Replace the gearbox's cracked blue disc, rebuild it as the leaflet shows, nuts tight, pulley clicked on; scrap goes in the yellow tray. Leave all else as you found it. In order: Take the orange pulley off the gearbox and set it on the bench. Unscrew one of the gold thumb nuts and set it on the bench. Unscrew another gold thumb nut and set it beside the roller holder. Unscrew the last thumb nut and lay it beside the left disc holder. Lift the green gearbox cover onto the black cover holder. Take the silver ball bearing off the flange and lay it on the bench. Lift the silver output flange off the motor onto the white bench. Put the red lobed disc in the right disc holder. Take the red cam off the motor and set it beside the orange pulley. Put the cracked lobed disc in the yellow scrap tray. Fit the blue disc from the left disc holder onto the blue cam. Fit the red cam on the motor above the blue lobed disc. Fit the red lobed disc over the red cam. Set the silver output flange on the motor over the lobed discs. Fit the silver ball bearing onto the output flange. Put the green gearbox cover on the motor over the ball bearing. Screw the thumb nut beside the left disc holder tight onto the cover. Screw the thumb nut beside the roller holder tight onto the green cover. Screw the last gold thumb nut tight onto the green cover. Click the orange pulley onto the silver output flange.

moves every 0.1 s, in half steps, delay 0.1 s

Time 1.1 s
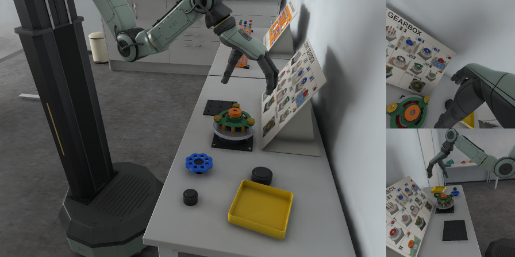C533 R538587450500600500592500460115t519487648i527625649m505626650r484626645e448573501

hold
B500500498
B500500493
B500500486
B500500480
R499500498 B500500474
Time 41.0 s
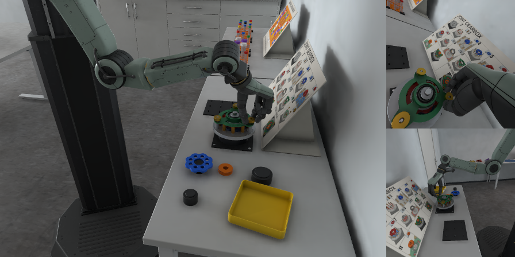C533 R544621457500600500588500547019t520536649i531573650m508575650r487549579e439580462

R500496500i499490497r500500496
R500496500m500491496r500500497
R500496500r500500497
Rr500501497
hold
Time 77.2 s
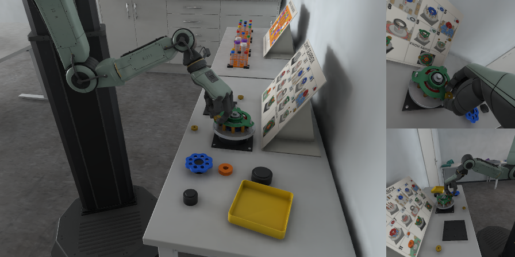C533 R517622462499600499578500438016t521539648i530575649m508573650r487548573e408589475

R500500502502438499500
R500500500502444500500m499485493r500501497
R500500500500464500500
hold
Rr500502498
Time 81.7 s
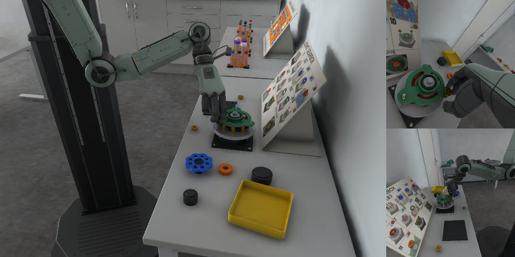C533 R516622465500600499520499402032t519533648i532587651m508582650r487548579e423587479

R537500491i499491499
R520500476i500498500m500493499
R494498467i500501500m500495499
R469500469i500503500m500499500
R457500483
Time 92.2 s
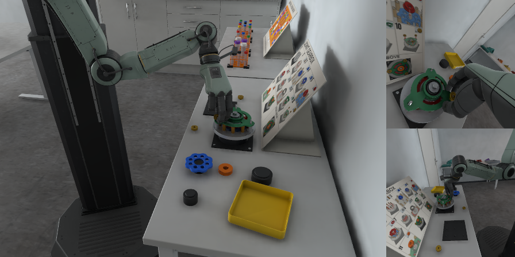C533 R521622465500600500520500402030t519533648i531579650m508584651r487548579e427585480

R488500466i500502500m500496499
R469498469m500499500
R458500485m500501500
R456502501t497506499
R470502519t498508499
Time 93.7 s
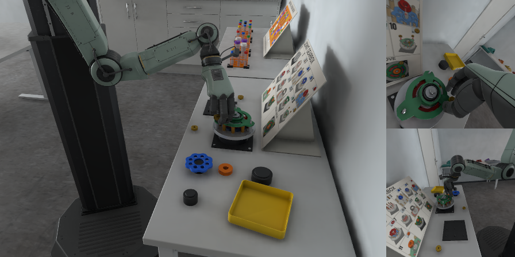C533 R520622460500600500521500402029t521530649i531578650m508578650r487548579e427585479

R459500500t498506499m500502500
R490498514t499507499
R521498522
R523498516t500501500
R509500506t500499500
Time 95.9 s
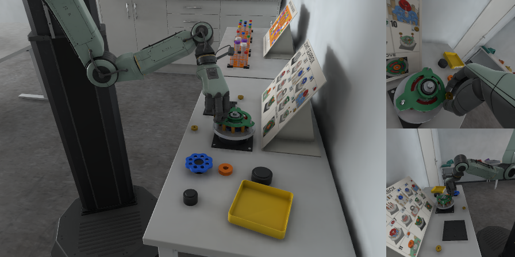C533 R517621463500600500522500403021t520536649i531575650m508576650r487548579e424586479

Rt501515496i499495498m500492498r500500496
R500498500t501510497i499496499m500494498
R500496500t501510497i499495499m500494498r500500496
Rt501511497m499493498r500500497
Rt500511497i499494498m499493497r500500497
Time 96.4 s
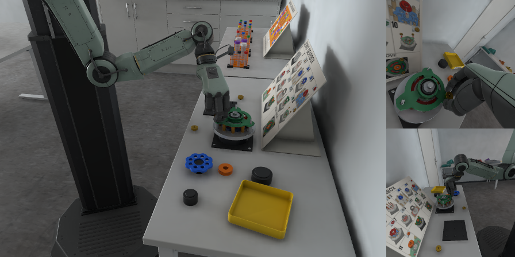C533 R517621463500600500523500403018t520538648i530575650m508575650r487548575e424586479

Rr500501497
Rr500501497
hold
Ri500495499m500494498r500501497
hold
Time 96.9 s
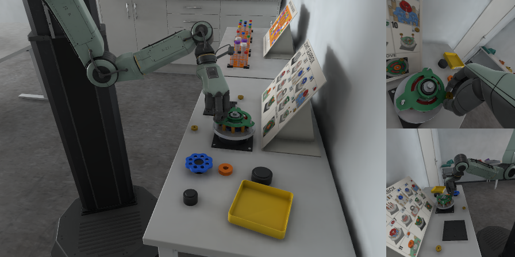C533 R517621463500600500523500403017t520538648i530575649m508574649r487549570e424586479

hold
R498498500r500502499
hold
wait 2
R500494500
R500488500500498500500
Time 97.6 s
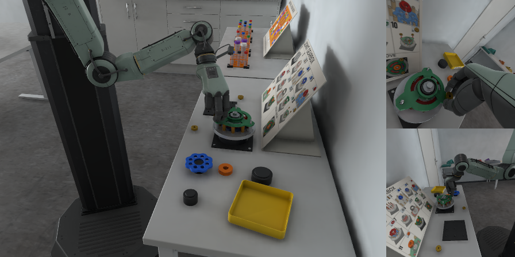C533 R517620463500600500523500403017t520538648i531575650m508575650r487552568e424586479

R498480500500494500500
R496476499500488500500
R493480494500472500500
R488486489500456500500
R480496482500444500500t500512496
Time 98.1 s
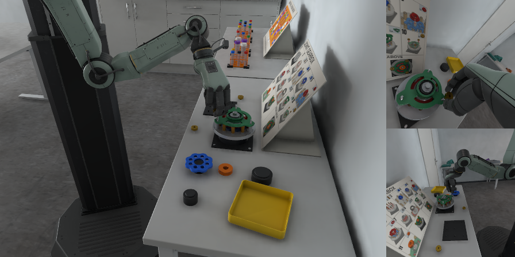C533 R516615462500600500539500408017t520538648i531575650m508575650r487552568e422587478

R476502480500440500500t500514496i499494498m500493497
R475508477500440500500t500516495i499493498m500492497
R473512477500438498500t500517495m500491497
R473514477500440498500
R473516477500444498500t501516495m500491496
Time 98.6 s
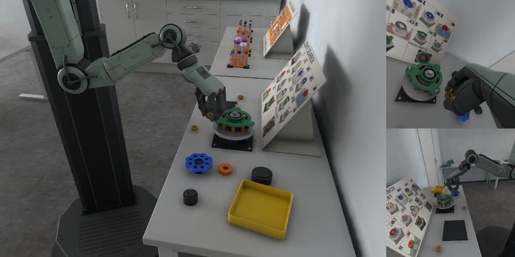C533 R510617456500600500583500445017t519539648i531574650m508575650r487552568e403590475

R475520477500446500500
R477522478500448500500
R476524480500450500500
R476524480500450500500
R477526478500448500500
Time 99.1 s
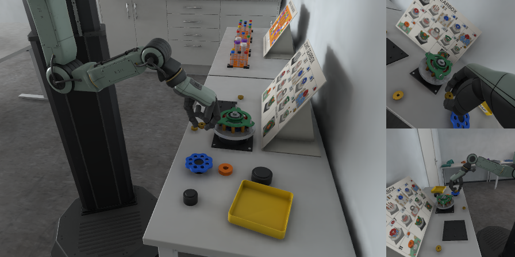C533 R503623450500600500600500493017t519539648i531574650m508575650r487552568e395590476

R477532478500446500500
R476536480500446500500
R478540480500446500500
R480542481500446502500
R485542486500452502500
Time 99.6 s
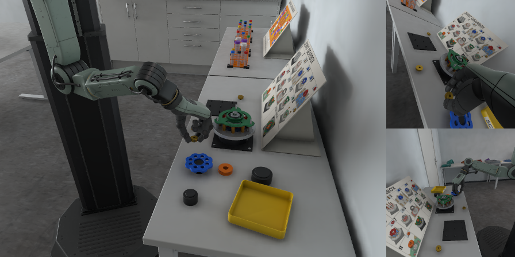C533 R496633444501600500590500543017t519539648i531574650m508575650r487552568e399590474

R490542491502460500500
R495536495500474500500
R497528497500486502500
R498522500500494502500t502514496i498493498
R500516500t502512496i498494498m499492497r499500499
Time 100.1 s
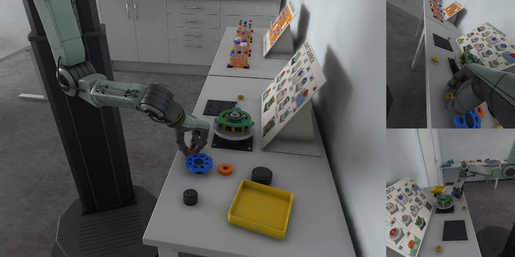C533 R494643442500600500575500566017t519539648i531574650m508575650r487552568e405589469

R500510500t501510497i499495498m499493497
hold
Rm500494498
hold
Rt500510497i499496499m500495498
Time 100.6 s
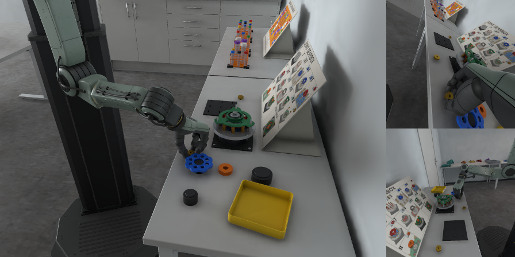C533 R494644442500600500575500566017t520538648i531574649m508575650r486552567e406589469

Rt500504499i500498500m500498499
R500500500500498500500t500499500i500501500m500500499
hold
R502498500500502500500t500499500m500501500
R500498500500502500500t500499500i500501500
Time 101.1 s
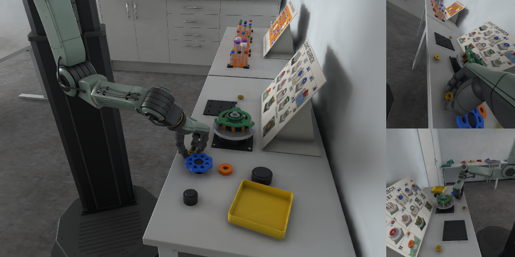C533 R494644442500600500574500567020t520536648i531576649m508576649r486552567e406589469

Rt500498500i500503500m500503500
R500492500t500493500i500507500m500507500r500499502
R501478502t500490500i500510500m500510500r501497507
R505456503500506500500t500488500i500512500m500511500r501497508
R511434507500512500500t500488500i500512500m500511500r501498508
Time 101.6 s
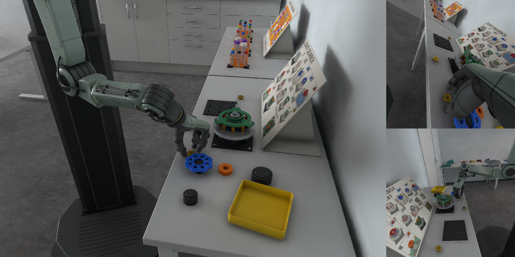C533 R495641443500600500575500566037t520528648i531584649m508585650r486550571e406589469

R524420519500520500500t500489500i500512500m500511500r500499506
R542414529500530500500t500489500i500512500m500511500r500500504
R560420542500536500500t500489500i500511500m500511500
R570432549500538500500t500488500i500511500m500511500r500500501
R579446555502542499500t500488500i500511500m500511500r500500501
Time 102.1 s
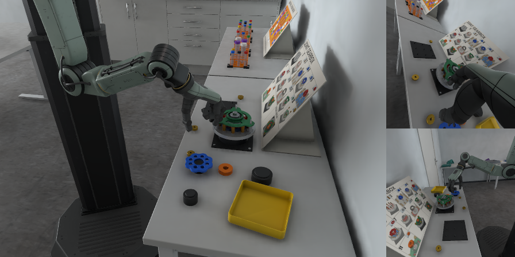C533 R506619450500600499590501544072t520511648i531603649m508602650r487548579e408589469

R582460558502544499500t500488500i500511500m500511500
R580476558500544498500t500489500i500511500m500511500
R575490554500542498500t500489500i499507501m500511500
R561508542500538498500t500489499i499506501m500511500
R544522530499532498500i500504500m500508500
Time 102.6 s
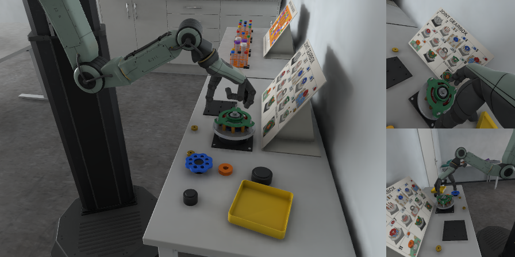C533 R528611466499600500600501504108t519492649i531620650m508619650r487548580e419588471

R525526517499520498500i500505499
R509522506500510498500
R500514500
hold
hold
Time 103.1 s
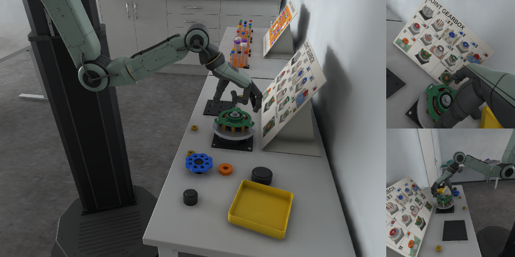C533 R532616469500600500600500491115t520487648i531625649m508625650r487548580e421587473

hold
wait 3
R500510500500502500500
R500520498
R500526498
R500528498
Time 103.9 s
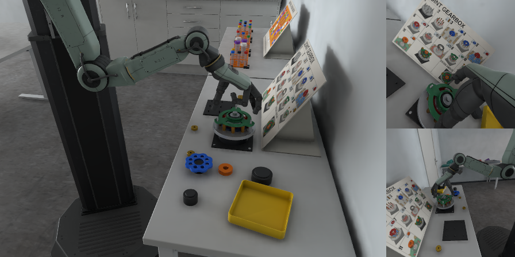C533 R532619469500600500599500490115t520487648i531625649m508625650r487548580e420587473

R500526498
R500522500
R500516500
R500512500
hold
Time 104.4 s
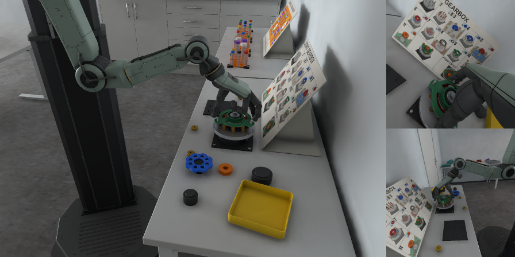C533 R532625468500600500599500490115t520487648i531625649m508625650r487548580e419588473

hold
hold
Rt500503501i500497501m500497500
Rt500504501i500495501m500495500
Rt500504501
Rt500504501i500496500m500495500
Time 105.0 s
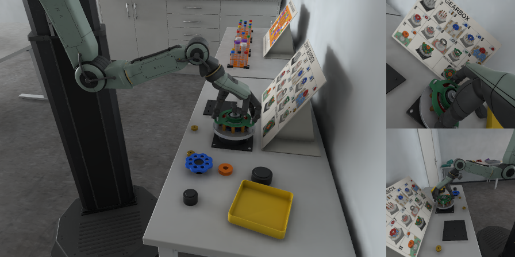C533 R532626468500600500599500490114t520489648i530622650m508623650r487548580e418588473

Rt500506500i500496500m500495500
Rt500504500i500496500m500501500
Rt500503501i500499500m500498500
Rt500510502i500497501m500494500r500500497
Rt500518504i500493502m500490501r500500496
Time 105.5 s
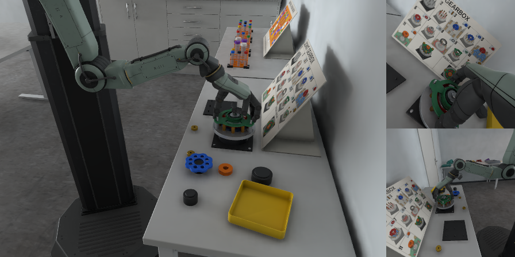C533 R532626468500600500599500490109t520492648i531618650m508621650r487548580e418588473

Rt500519503i500492502m500490501
R500500500t500519503i499491502m500489501r500500496
R500498500
R500492500t500518502r500500497
R500484500r500501497
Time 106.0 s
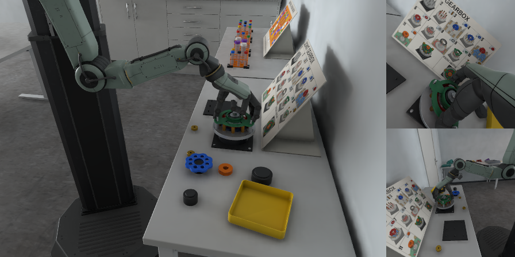C533 R532626468500600500599500490106t520494649i531618651m508620650r487549574e418588473

R500476500
R498470500r500501497
R500462500
R502464492r500501497
R506472477
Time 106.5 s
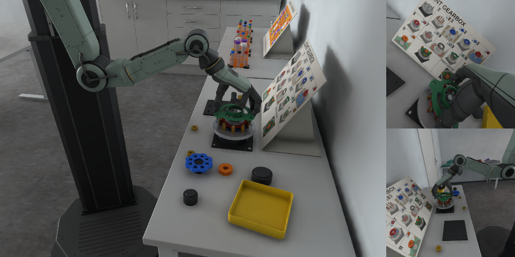C533 R532619468500600500599500490106t520494649i531618651m508619650r487550570e420587473

R514484452
R522494423r500501499
R527508402
R531518392
R530528390
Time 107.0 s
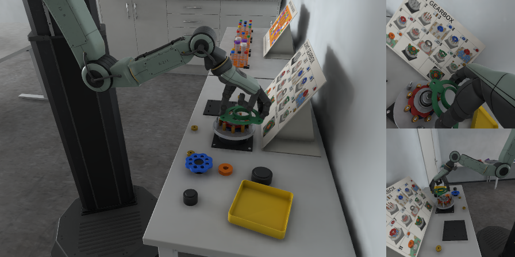C533 R537616452500600500600500490106t520494649i531618651m508619650r487551567e427585468

R530534392
R526540397
R524548405
R522554423
R516556446
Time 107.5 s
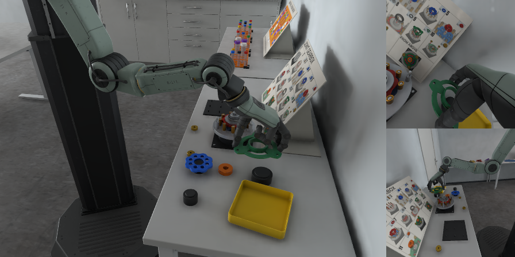C533 R545626423499600501600501490106t520494649i531618651m508619650r487551567e437580456

R508550469
R503540488
R500528498
R500520502
R500514502
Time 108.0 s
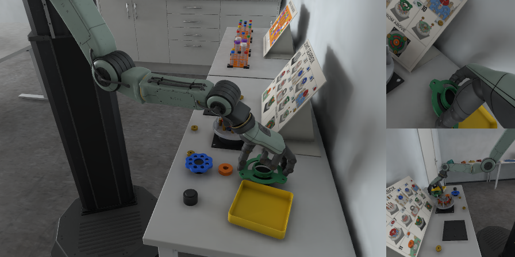C533 R547639414500600500599500490106t520494649i531618651m508619650r487551567e441577452

hold
hold
R500496500
R500492502
R503492505500510500500
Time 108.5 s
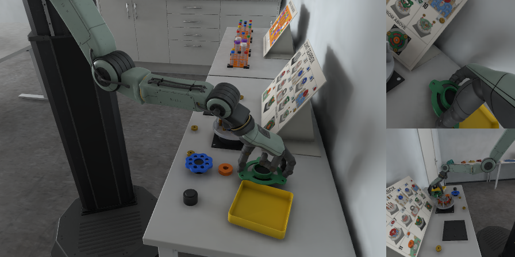C533 R547640414500600500599500490106t520494649i531618651m508619650r487551567e440578452

R504496507498518500500
R504502507499512498500
R501506502
R500506500500500500500
R500504500
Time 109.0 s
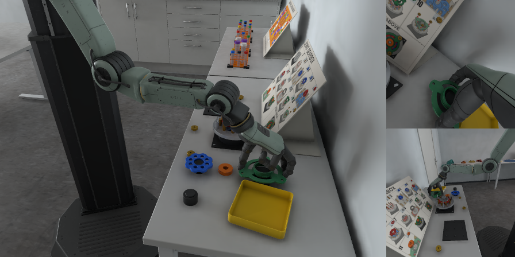C533 R548640416500600499598499481106t520494649i531617651m508619650r487551567e440578454

hold
R500502500
hold
hold
R500496500
R500492500
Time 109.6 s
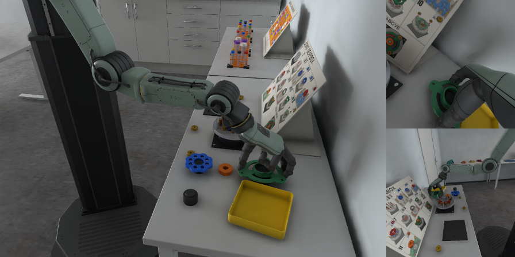C533 R548640416500600499598500481106t520494649i531617651m508619650r487551567e440578454

R497492495
R494494490
R496498493
R499504498
R500506500
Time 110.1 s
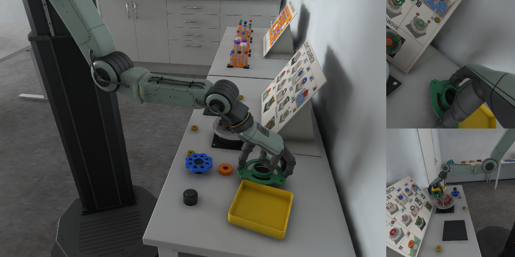C533 R547639414500600499598500482106t520494649i531617651m508619650r487551567e439579454

R500506500
hold
R500502500
hold
hold
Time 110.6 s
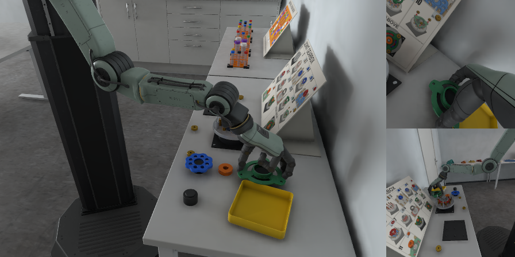C533 R547640414500600499598500482106t520494649i531617651m508619650r487551567e439578454

Rt499509501i499496500m501495500
Rt501500500i500500501m500499500
Rt500499500i500501500m500501500
hold
Rt500500501i500500499m500501500
R498498500t500501500m500502500
R498492500t500498499i500506498m500505500
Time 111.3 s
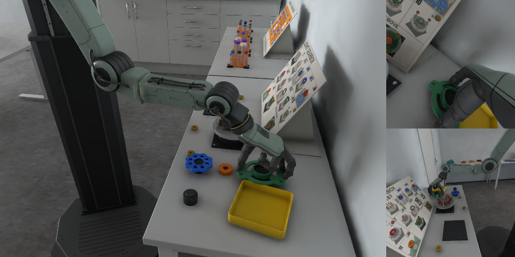C533 R547640414500600499598499482110t520490648i531617651m508620650r487551567e439578454

R498484500m500504500
R500474500i500507498
R500470500t500499500r500499502
R500476500t500499500m500501500r500498506
R500484500
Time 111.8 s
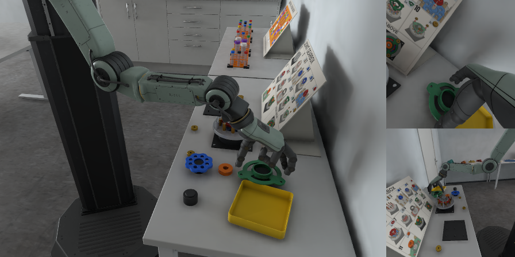C533 R547635414501600499598499481115t520488647i531623650m508625650r487551568e439579454

Rr500499507
Rr500499507
Ri500501500
hold
Rr500500501
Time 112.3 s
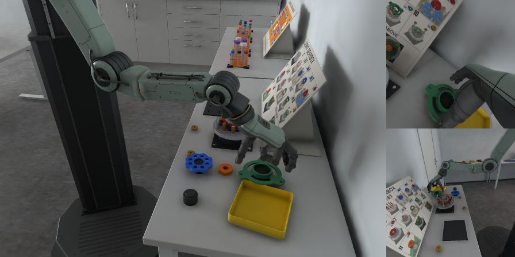C533 R547633414500600499598500482115t520487647i531625649m508625650r487548578e439578454

Rr500500501
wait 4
Ri498500500m500492500
Ri495500500m498465494
Ri491500499m499438470
Ri491500499m500440451
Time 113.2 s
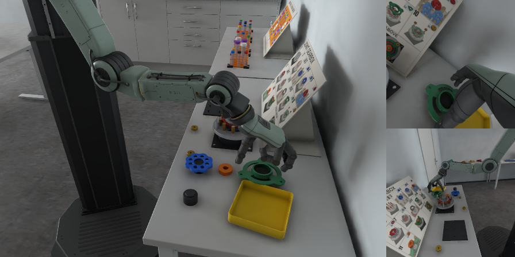C533 R547633414500600499598500482108t520487647i527625649m507602647r487548580e439578454

Rm501464449
Rm500490472
Rm501498492
Ri500503499m500499495
hold
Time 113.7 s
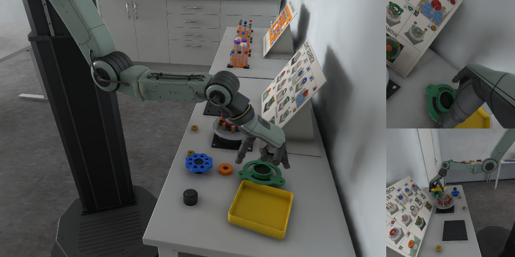C533 R547633414500600499598500482082t520487647i520622649m507553595r487548580e439578454

hold
R498490508t500508502i500496501
R495480521t500512502i500492501
R486472548t500514501i500490500
R477466573t500511500i500494499
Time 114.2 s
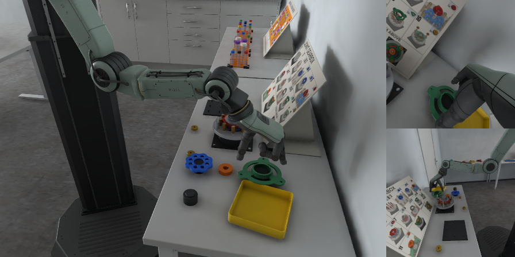C533 R546630418500600499598499481068t520496649i520614652m508552590r487548580e438579455

R475466591t500509499
R472468600501502502500t500509500i500496499
R469472606t500508497i499493500
R470476604t500510490i499490496
R471482600t501511484i500489490
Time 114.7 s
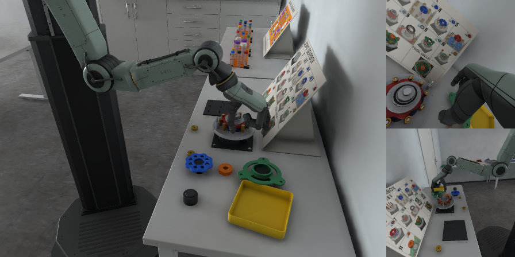C533 R539621444500600499598500480048t520512647i520605650m508552590r487548580e428585466

R475486591t502509483i502490485
R479492575t501504490i502492484
R485498558502500500500t501502495i501497492
R491506537t500502498i499501501
R495508519t501505498i500498503m500500498r500500498
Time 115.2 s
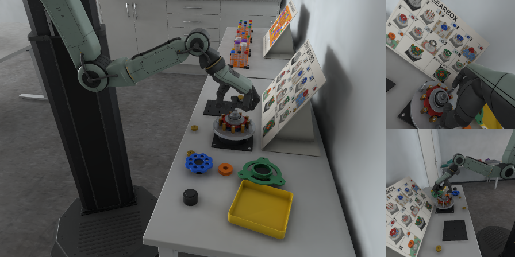C533 R533619465500600500598500480030t522523629i521591632m508552590r487548580e420587473

R496506507t499500502i500498499m501500500r499500500
Rt500503502i501493496m500500498r500500498
Rt500507499i502491494m500500496r500500496
Rt501509497i502491495r500500496
Rt500496499i499504500m500500502r500500502
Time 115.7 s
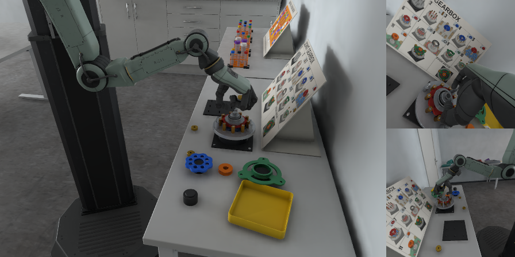C533 R532620466500600500598500480020t522529629i523583630m508552586r487548576e419587473

Ri499508502
Rm500500504r500500504
hold
hold
R502512500
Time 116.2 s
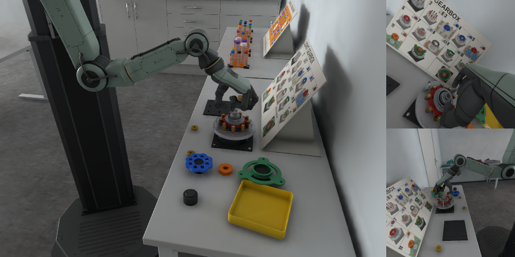C533 R532620466500600500598500480028t522523629i522589631m508552589r486548580e419587473

R502522499
R500528498
R500526500
R500520500
R500514500
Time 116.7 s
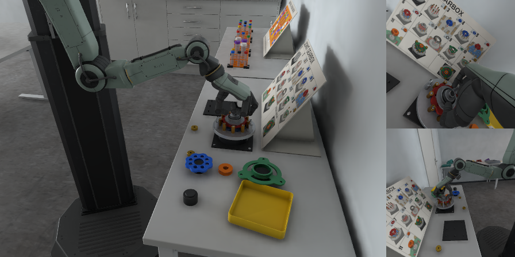C533 R533626466500600500598500480029t522523629i522589631m508552590r486548580e418588473

R500508500
hold
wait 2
Rt500502500i500496500
Rt500504500i500495500
Ri501495500
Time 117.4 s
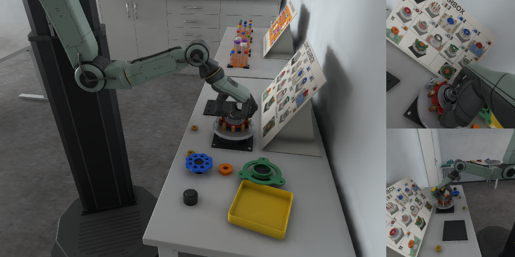C533 R533628466500600500598500480028t522523629i522589631m508552590r486548580e418588473

Rt501505500i501495500
Rt500501499i500498499
Rt500503498i500497498m500500497r500500497
Rt500504498i500496498m500500496r500500496
Rt501505499i501495499
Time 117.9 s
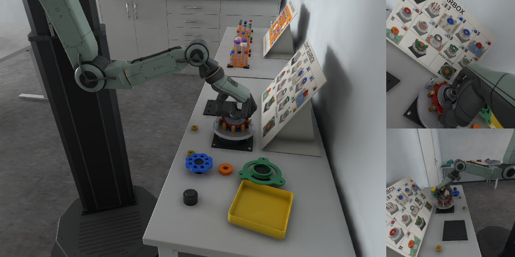C533 R533628466500600500598500480024t522525629i522585630m508552589r486548579e418588473

Rm500500496r500500496
Rm500500496
Rr500500497
Rm500500496r500501497
hold
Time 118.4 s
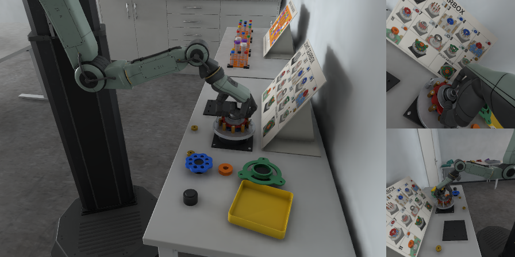C533 R533627466500600500598500480024t522526629i523585631m508552582r486548573e418588473

R500498500t500505498m500500496r500501497
R500492500
R500482500m500501497r500501497
R500474500
R500468500
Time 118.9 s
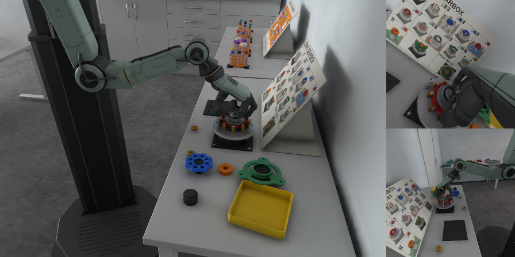C533 R532626466500600500598500480024t522526629i523586631m508553577r486550569e418588473

R498458500500502500500m500501499r500501499
R485456494500504500500
R462464486500510500500
R435482479500514502500
R410504471500516502500
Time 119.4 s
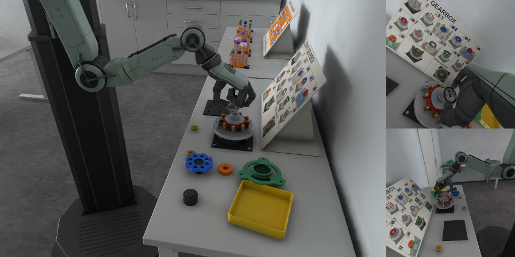C533 R529616465500600500597500476025t522526629i523586631m508554576r486551567e417588473

R402530465500518500500
R405554468500518500500
R416574473500516502500
R436586477500514502500
R456588485500510500500
